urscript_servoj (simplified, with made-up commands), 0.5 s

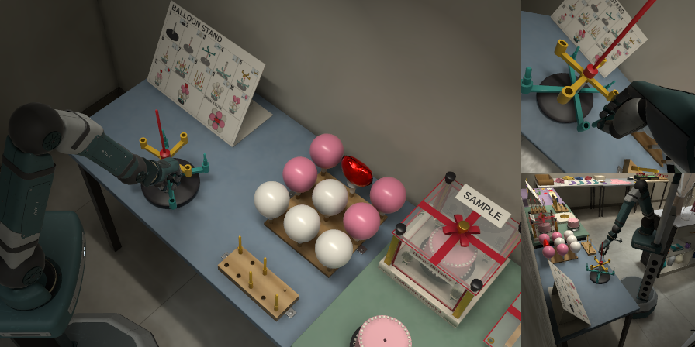R joints -50 22 136 -13 -3, 335 345 160, 1 -3 -100, 62 79 -2, 3, tips 15 36 124, 21 54 125, 4 54 125. Torso joints 637. Base. Camera 574 -633 1597, 1 58 -82, 100 -1 1
servoj([-0.8674, 0.3758, 2.3674, -0.2311, -0.0488])
rq_move(247)
set_thumb([0.015, 0.036, 0.124])
set_index([0.021, 0.054, 0.125])
set_middle([0.004, 0.054, 0.125])
set_torso([0.637])
set_base([0.000, 0.000, 0.0000])

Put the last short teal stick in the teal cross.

servoj([-0.8747, 0.4170, 2.3666, -0.2735, -0.0399])
rq_move(255)
set_thumb([0.015, 0.045, 0.121])
set_index([0.020, 0.049, 0.123])
set_middle([0.005, 0.050, 0.123])
set_base([0.000, 0.000, 0.0001])
